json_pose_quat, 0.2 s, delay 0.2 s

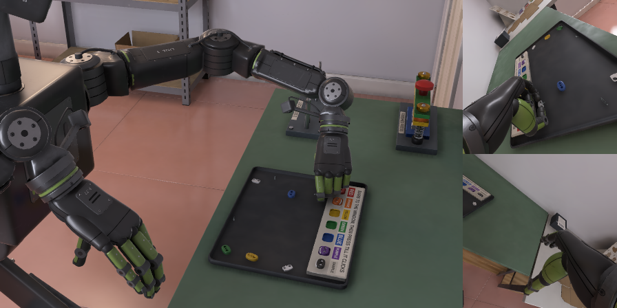R 384 -273 211, 0 0 -100, 100 0 0, 96, tips 15 -12 123, 21 106 124, 4 106 125, -13 107 122, -28 104 102. L 557 285 1, 2 -2 -100, -18 98 -2, 5, tips 18 -32 106, 18 -61 108, 6 -44 70, -10 -40 63, -21 -39 56. Base. Camera 745 -843 789, -28 81 -52, 94 33 0
{"right": {"position": [0.384, -0.273, 0.211], "rotation": [0.002, 0.707, 0.708, 0.000], "gripper": 0.096, "thumb": [0.015, -0.012, 0.123], "index": [0.021, 0.106, 0.124], "middle": [0.004, 0.106, 0.125], "ring": [-0.013, 0.107, 0.122], "little": [-0.028, 0.104, 0.102]}, "left": {"position": [0.557, 0.285, 0.001], "rotation": [0.007, -0.092, 0.996, -0.012], "gripper": 0.005, "thumb": [0.018, -0.032, 0.106], "index": [0.018, -0.061, 0.108], "middle": [0.006, -0.044, 0.070], "ring": [-0.010, -0.040, 0.063], "little": [-0.021, -0.039, 0.056]}, "base": [0.000, 0.000, 0.000]}

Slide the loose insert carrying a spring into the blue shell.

{"right": {"rotation": [0.003, 0.707, 0.708, 0.001]}, "left": {"position": [0.557, 0.286, 0.003], "gripper": 0.000, "thumb": [0.019, -0.036, 0.104], "index": [0.019, -0.056, 0.105], "middle": [0.006, -0.044, 0.066], "ring": [-0.010, -0.040, 0.058], "little": [-0.021, -0.040, 0.053]}}
